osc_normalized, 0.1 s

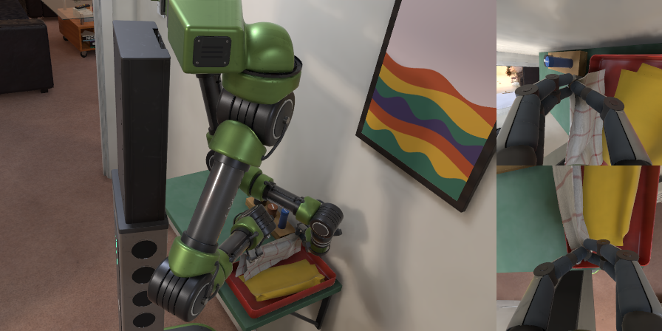R 203 -42 939, 23 14 -96, 23 -97 -9, 0, tips 0 3 142, 12 14 146, -12 18 144. L 401 -3 928, 6 79 -61, 15 -62 -77, 0, tips 0 -4 142, 12 -17 144, -12 -17 146. Base. Camera -227 -966 1929, 32 77 -56, 94 -30 13

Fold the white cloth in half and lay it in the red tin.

[0.008, -0.027, -0.052, -0.013, 0.018, 0.000, 1.00, 0.000, 0.000, 0.000, 0.000, 0.000, 0.000, 0.000, 0.000, 0.000, 0.004, -0.019, -0.045, -0.022, -0.007, 0.000, 1.00, 0.000, 0.000, 0.000, 0.000, 0.000, 0.000, 0.000, 0.000, 0.000, 0.000, 0.000, 0.000]
